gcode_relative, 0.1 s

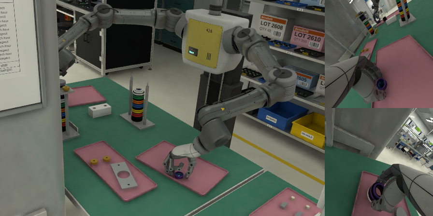R 785 -421 44, 0 0 -100, 82 -57 0, 47, tips 13 19 134, 26 81 136, 7 82 135, -11 44 64. L 680 390 22, 0 0 -100, -46 89 0, 39, tips 14 -23 134, 26 -79 135, 7 -79 135, -11 -44 71. Base. Camera 1483 1000 755, -67 -61 -43, -70 71 9

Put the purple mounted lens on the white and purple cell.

T1 G91 G1 X-8.6 Y14.9 Z9.4 A0.0 B0.0 C1.3 S32.1
T1 M100 (ring) 0.0 0.4 -1.0
T2 G91 G1 X0.0 Y0.0 Z0.0 A0.0 B0.0 C0.0 S39.7
